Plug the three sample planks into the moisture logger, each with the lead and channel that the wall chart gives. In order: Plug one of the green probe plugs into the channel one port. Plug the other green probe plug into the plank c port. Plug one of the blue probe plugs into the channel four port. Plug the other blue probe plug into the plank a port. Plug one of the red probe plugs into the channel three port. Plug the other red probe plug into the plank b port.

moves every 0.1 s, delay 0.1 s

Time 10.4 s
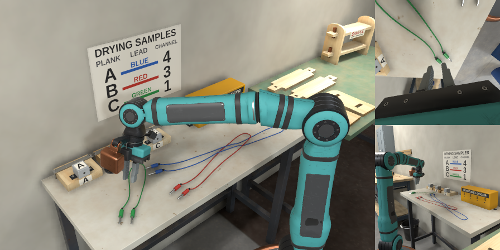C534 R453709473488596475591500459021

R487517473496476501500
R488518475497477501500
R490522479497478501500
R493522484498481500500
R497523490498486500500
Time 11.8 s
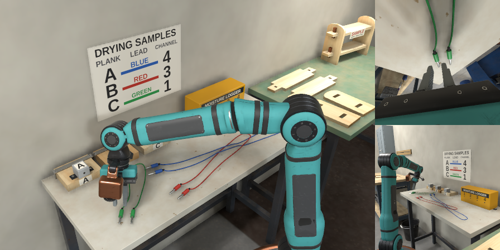C534 R447723463500594467600500499021

hold
R501498500
hold
hold
R501499500
R500499501
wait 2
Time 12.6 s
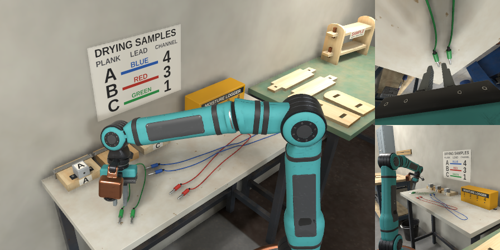C534 R447723463500594467600500499021

hold
hold
R501507500
R501515500
R501522500
R501521500
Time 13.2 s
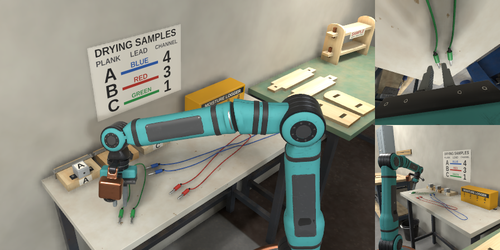C534 R447726463500594467600500499021

R502518500
R502513500
R501508500
R501504499
hold
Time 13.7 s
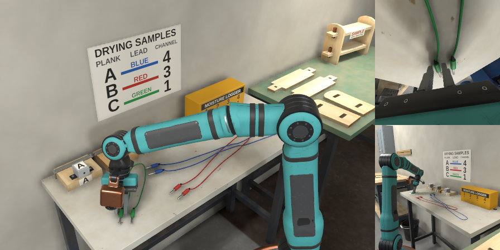C534 R447733463500594467600500499021

hold
hold
R501499500501500500479
hold
hold
